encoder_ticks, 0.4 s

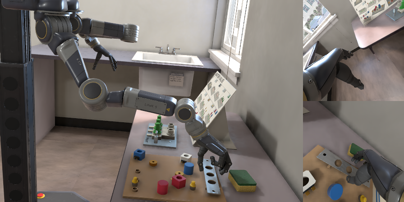R joints 42 53 -47 40 40 -46 -6, 652 -445 45, 0 0 -100, 98 -17 0, 53, tips 15 13 124, 24 81 125, 6 81 126, -10 40 66, -21 39 60. L joints 17 83 99 123 -54 -114 -136, 244 437 205, 0 0 -100, -100 0 0, 96, tips 15 12 123, 21 -106 124, 4 -106 125, -13 -107 122, -28 -104 102. Torso joints 577. Base. Camera 305 -1387 556, 12 95 -28, 99 -10 8
2531,2653,1512,2500,2502,1520,1980,53,15,13,124,24,81,125,6,81,126,-10,40,66,-21,39,60,2237,2995,3175,3446,1429,750,503,96,15,12,123,21,-106,124,4,-106,125,-13,-107,122,-28,-104,102,577,0,0,2048

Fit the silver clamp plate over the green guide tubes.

2529,2653,1512,2500,2501,1520,1983,53,15,13,124,24,81,125,6,80,125,-10,40,66,-21,39,60,2237,2995,3175,3446,1429,750,503,96,15,12,123,21,-106,124,4,-106,125,-13,-107,122,-28,-104,102,577,0,0,2048
